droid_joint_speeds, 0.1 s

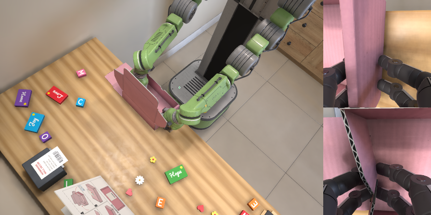R joints -12 36 36 16 28 -105 -45, 656 -96 17, 5 -8 -100, 0 100 -8, 0, tips 18 -9 146, 18 5 145, -18 2 144, -18 -11 145. L joints 1 46 23 15 54 -103 -62, 672 119 24, -1 -37 -93, 1 93 -37, 6, tips 19 8 145, 18 -14 145, -18 -14 145, -18 7 145. Torso joints 700. Base. Camera 1129 355 1140, -40 -24 -89, -70 70 13

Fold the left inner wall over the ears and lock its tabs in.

[0.00, 0.00, 0.01, 0.00, 0.00, 0.00, 0.00, 0.99, -0.003, -0.019, 0.004, 0.000, 0.023, 0.002, 0.000, 0.026, 0.005, 0.000, -0.023, 0.005, 0.00, -0.01, 0.01, 0.00, 0.00, 0.00, 0.00, 1.00, 0.000, 0.000, 0.000, 0.000, 0.000, 0.000, 0.000, 0.000, 0.000, 0.000, 0.000, 0.000, 0.000, 0.000, 0.000, 0.00]
